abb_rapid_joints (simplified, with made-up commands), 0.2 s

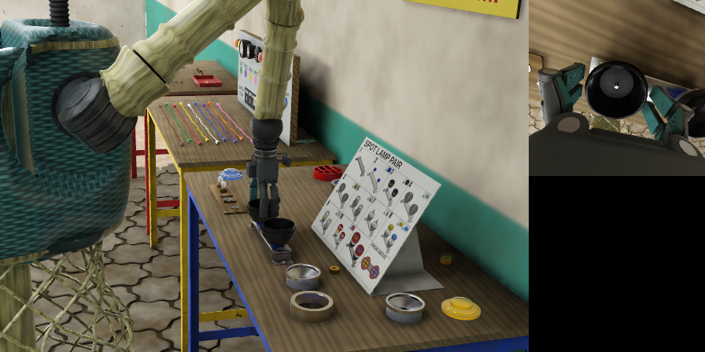R joints 133 6 24 126 -64 -23 88, 558 -68 77, 0 1 -100, -22 -97 -1, 100. Torso joints 713. Base. Camera -313 -1633 751, 46 83 -31, 88 -48 3
MoveAbsJ [133.1,6.3,24.0,126.0,-64.1,-23.4,87.7], v10, fine, tool0;
g_MoveTo 100.0;
Set_torso [713.1];
Set_base [0.0,0.0,0.0];

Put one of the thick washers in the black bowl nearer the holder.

MoveAbsJ [135.3,8.1,26.2,126.4,-61.2,-26.6,85.5], v150, fine, tool0;
